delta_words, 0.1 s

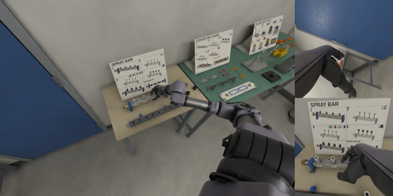R 40 694 478, -53 82 -22, -19 14 97, 18, tips 15 23 125, 22 69 125, 5 44 74, -11 40 66, -27 38 60. L -500 726 -164, -66 73 -18, 66 45 -61, 96, tips 15 12 123, 26 -105 124, 5 -106 125, -16 -106 122, -40 -102 103. Base. Head -53 56. Camera 1655, 0 83 56, 100 0 0

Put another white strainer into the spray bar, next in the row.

R right 36 down 3 near 16 cw 16 tipleft 1 open 1t500500500i500500500m500500499r500500500l500500500 L right 0 tipaway 0 B500500500
